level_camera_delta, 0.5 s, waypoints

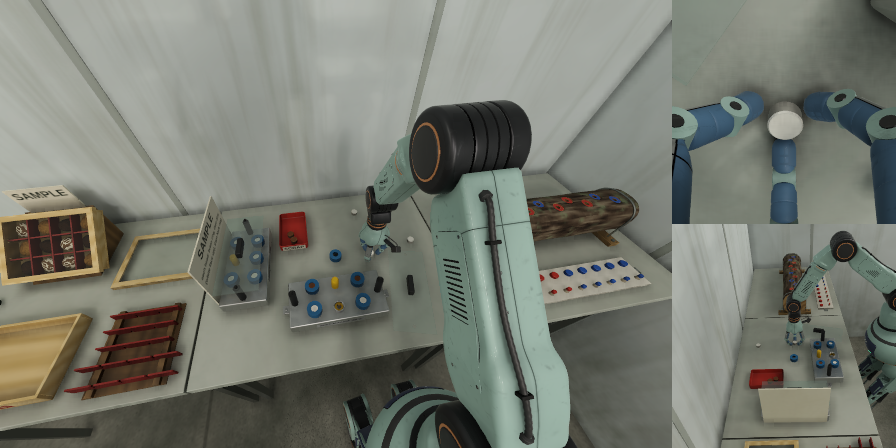R 121 684 465, 0 100 -1, -99 0 -13, 32, tips 0 -24 147, 20 12 147, -21 12 147. Base. Camera 1519, 0 75 66, 100 0 0

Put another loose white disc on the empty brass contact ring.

R500500500500500500474t500508499i493496500m507497499 B500500500
